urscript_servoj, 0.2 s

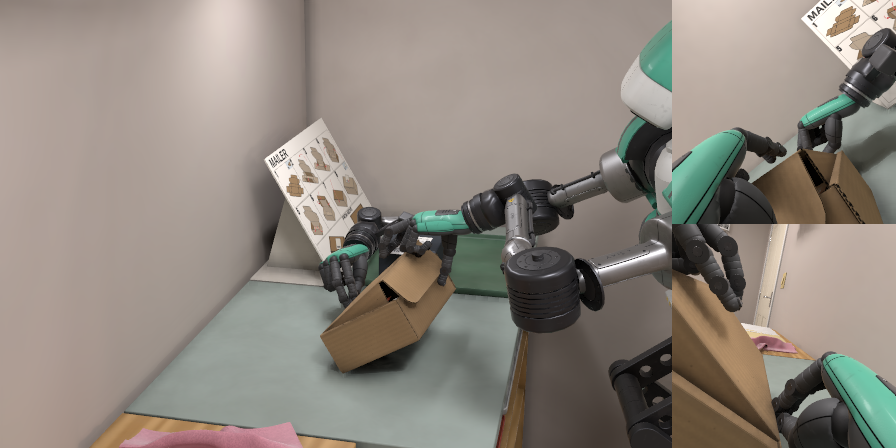R joints 66 24 -44 48 123 -67 -59, 643 -74 51, -14 67 -72, 52 67 52, 0, tips 15 49 120, 24 45 123, 9 53 126, -10 43 55, -22 42 50. L joints 88 26 -83 119 20 -87 78, 528 -43 140, 39 -4 -92, -91 16 -39, 96, tips 12 9 123, 24 -102 126, 6 -103 125, -10 -40 69, -22 -39 59. Torso joints 177. Base. Camera 456 1573 736, 12 -94 -31, -99 -13 -1
servoj([1.1597, 0.4273, -0.7759, 0.8397, 2.1385, -1.1653, -1.0244]) # right
rq_move(255) # right
set_thumb([0.015, 0.049, 0.120]) # right
set_index([0.024, 0.045, 0.123]) # right
set_middle([0.009, 0.053, 0.126]) # right
set_ring([-0.010, 0.043, 0.055]) # right
set_little([-0.022, 0.042, 0.050]) # right
servoj([1.5368, 0.4553, -1.4447, 2.0718, 0.3487, -1.5188, 1.3688]) # left
rq_move(0) # left
set_thumb([0.012, 0.009, 0.123]) # left
set_index([0.024, -0.102, 0.126]) # left
set_middle([0.006, -0.103, 0.125]) # left
set_ring([-0.010, -0.040, 0.069]) # left
set_little([-0.022, -0.039, 0.059]) # left
set_torso([0.177])
set_base([0.000, 0.000, 0.0000])

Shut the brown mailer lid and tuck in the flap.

servoj([1.1593, 0.4266, -0.7766, 0.8437, 2.1393, -1.1676, -1.0217]) # right
set_thumb([0.017, 0.048, 0.118]) # right
set_index([0.026, 0.048, 0.125]) # right
set_middle([0.005, 0.049, 0.125]) # right
set_ring([-0.010, 0.044, 0.054]) # right
set_little([-0.022, 0.043, 0.049]) # right
servoj([1.4880, 0.4940, -1.4831, 2.1068, 0.2471, -1.4808, 1.4279]) # left
rq_move(34) # left
set_thumb([0.016, 0.005, 0.124]) # left
set_index([0.024, -0.104, 0.125]) # left
set_middle([0.007, -0.103, 0.125]) # left
set_ring([-0.010, -0.041, 0.071]) # left
set_base([0.000, 0.000, -0.0002])
